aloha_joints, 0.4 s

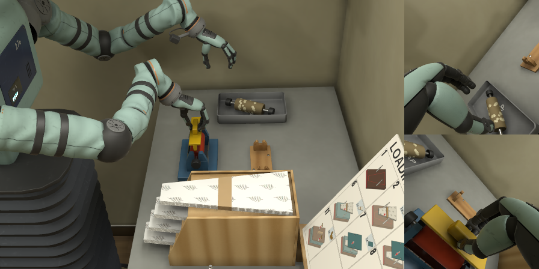R joints 70 0 -73 75 56 -105 121, 453 145 130, 4 0 -100, 100 -1 4, 9, tips 13 28 104, 17 50 105, 4 50 106. L joints 22 39 2 106 68 -94 35, 518 338 207, 11 -2 -99, -98 16 -11, 54, tips 12 -6 105, 17 -73 106, 3 -73 105. Torso joints 328. Base. Camera 566 -916 952, -7 78 -63, 100 4 -6
[0.390, 0.684, 0.040, 1.848, 1.186, -1.642, 0.604, 0.67, 0.012, -0.006, 0.105, 0.017, -0.073, 0.106, 0.003, -0.073, 0.105, 1.214, -0.007, -1.281, 1.304, 0.985, -1.825, 2.116, 0.11, 0.013, 0.028, 0.104, 0.017, 0.050, 0.105, 0.004, 0.050, 0.106, 0.328, 0.000, 0.000, 0.000]

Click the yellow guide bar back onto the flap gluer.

[0.390, 0.685, 0.040, 1.848, 1.186, -1.642, 0.604, 0.67, 0.012, -0.006, 0.105, 0.017, -0.072, 0.106, 0.003, -0.072, 0.105, 1.196, -0.019, -1.306, 1.261, 0.945, -1.768, 2.098, 0.00, 0.014, 0.044, 0.100, 0.017, 0.040, 0.102, 0.004, 0.044, 0.102, 0.328, 0.000, 0.000, 0.000]
